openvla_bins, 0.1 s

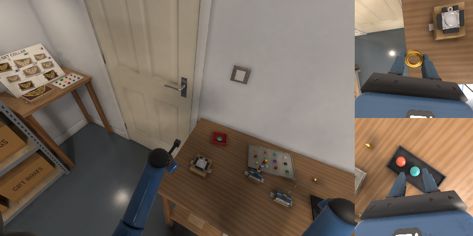R 610 393 655, 48 50 72, 33 66 -67, 43. L -24 218 789, 18 33 93, 70 62 -36, 42. Base. Camera 802, 0 -71 -70

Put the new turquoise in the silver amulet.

132 132 132 128 128 128 115 128 128 128 128 128 128 86 128 128 128
